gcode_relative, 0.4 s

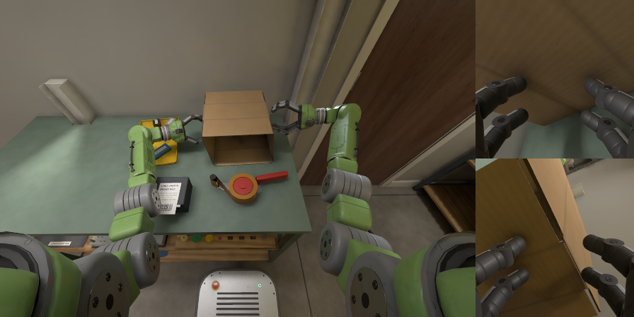R 664 -151 1033, 18 96 -19, 37 12 92, 55, tips 18 -36 146, 18 36 147, -18 35 146, -18 -36 147. L 705 154 942, 43 -88 -22, -65 -13 -75, 55, tips 19 36 147, 18 -35 146, -18 -35 147, -18 36 147. Base. Head 0 52. Camera 109 -1 1484, 61 0 -79, 0 -100 0

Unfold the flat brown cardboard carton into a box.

T1 G91 G1 X33.5 Y-12.5 Z-29.1 A6.6 B-18.2 C-7.2 S55.3
T1 M100 (thumb) 0.0 0.0 1.0
T2 G91 G1 X-0.7 Y-4.4 Z35.9 A5.1 B-30.7 C-8.9 S55.1
